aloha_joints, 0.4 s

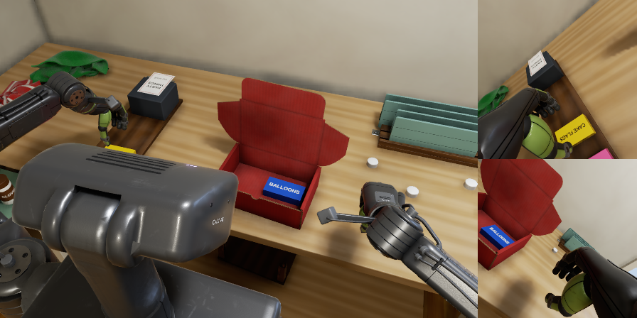R joints 59 73 -53 139 44 -73 61, 436 -238 944, 26 2 -97, 96 9 26, 35, tips 15 22 124, 21 71 125, 4 72 125, -12 72 121, -28 74 109. L joints 92 71 -92 88 80 -59 21, 539 435 901, -7 -1 -100, -100 -2 7, 60, tips 15 -9 124, 21 -84 125, 4 -84 126, -13 -85 122, -27 -86 110. Torso joints 339. Base. Camera -119 -171 1618, 66 25 -71, 33 -94 -2
[1.611, 1.245, -1.599, 1.536, 1.391, -1.034, 0.366, 0.62, 0.015, -0.009, 0.124, 0.021, -0.084, 0.125, 0.004, -0.084, 0.126, -0.013, -0.085, 0.122, -0.027, -0.086, 0.110, 1.027, 1.267, -0.933, 2.432, 0.775, -1.276, 1.061, 0.36, 0.015, 0.022, 0.124, 0.021, 0.071, 0.125, 0.004, 0.072, 0.125, -0.012, 0.072, 0.121, -0.028, 0.074, 0.109, 0.339, 0.000, 0.000, 0.000]

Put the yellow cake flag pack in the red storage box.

[1.579, 1.249, -1.607, 1.541, 1.370, -0.998, 0.386, 0.62, 0.015, -0.009, 0.124, 0.021, -0.084, 0.125, 0.004, -0.085, 0.126, -0.013, -0.085, 0.122, -0.027, -0.085, 0.110, 1.027, 1.267, -0.933, 2.432, 0.775, -1.276, 1.061, 0.36, 0.015, 0.022, 0.125, 0.021, 0.072, 0.125, 0.004, 0.071, 0.125, -0.012, 0.072, 0.121, -0.028, 0.075, 0.109, 0.339, 0.000, 0.000, 0.000]
